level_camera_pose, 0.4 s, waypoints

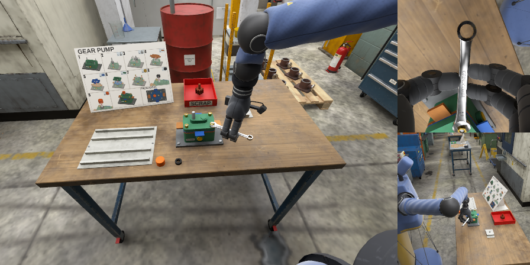R 130 499 495, -2 100 -1, -49 -2 -87, 7, tips 0 -16 158, 15 14 159, -15 14 160. Base. Head -12 45. Camera 586, 0 71 71, 100 0 0
R533625374498600499451498413007t500500500i500500500m500500500 B500500500 E500500

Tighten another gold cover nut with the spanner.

R526625366498600500418498442000t500516490i500488493m500488493
